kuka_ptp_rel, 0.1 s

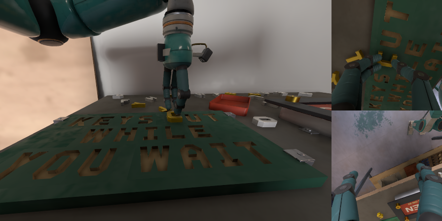R joints 110 137 -78 123 111 -92 -78, 287 -495 155, 0 -1 -100, 0 100 -1, 126, tips 0 -75 146, 12 74 147, -12 74 147. L joints 97 53 -58 116 -92 100 -63, 436 97 49, 0 0 -100, -83 -56 0, 21, tips 0 19 145, 12 -19 146, -12 -19 146. Torso joints 388. Base. Camera 184 31 133, 88 32 -34, 34 -94 0

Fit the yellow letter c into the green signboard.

L: PTP_REL {A1 -0.16, A2 0.07, A3 0.09, A4 -0.07, A5 0.06, A6 -0.13, A7 0.67}
L: GRIP(15.2)
L: SET_thumb({thumb_x 0.0, thumb_y -5.6, thumb_z -2.3})
L: SET_index({index_x 0.0, index_y 4.0, index_z -1.4})
L: SET_middle({middle_x 0.0, middle_y 2.1, middle_z -1.4})
